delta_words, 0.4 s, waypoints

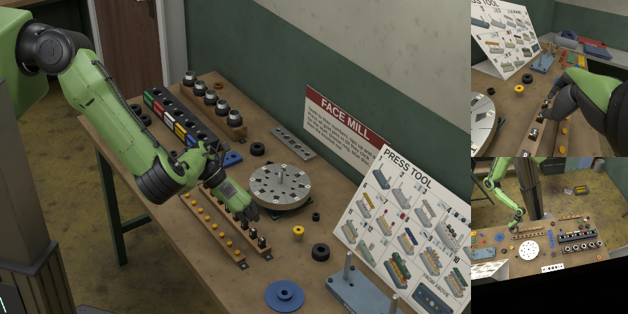R 34 1149 1196, 36 92 18, 57 -7 -82, 14, tips 15 26 124, 15 68 125, 6 44 74, -10 40 67. Base. Camera 2063, 0 62 78, 100 1 0

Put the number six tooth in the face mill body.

R right 5 down 53 away 7 tipaway 1 cw 2 tipleft 4 open 1t500500500i500500500m500500500r500500499 B500500500
